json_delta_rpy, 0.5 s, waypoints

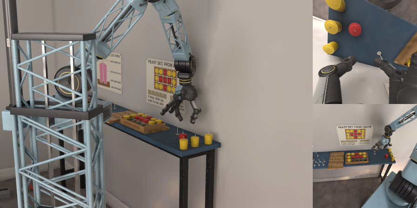R 443 -405 103, 11 -2 -99, 39 92 3, 47, tips 0 -36 176, 30 125 157, 0 34 178, -30 118 163. Camera -1497 -778 609, 94 26 -22, 26 -97 0

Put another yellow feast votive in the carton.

{"arm": {"position": {"x": -51.5, "y": -112.0, "z": -4.8}, "rotation": {"roll": -0.6, "pitch": 0.1, "yaw": -1.6}, "thumb": {"thumb_x": 0.0, "thumb_y": -0.2, "thumb_z": 0.0}, "index": {"index_x": 0.0, "index_y": -0.1, "index_z": 0.1}, "middle": {"middle_x": 0.0, "middle_y": 0.1, "middle_z": -0.1}, "ring": {"ring_x": 0.0, "ring_y": 3.6, "ring_z": -3.5}}}
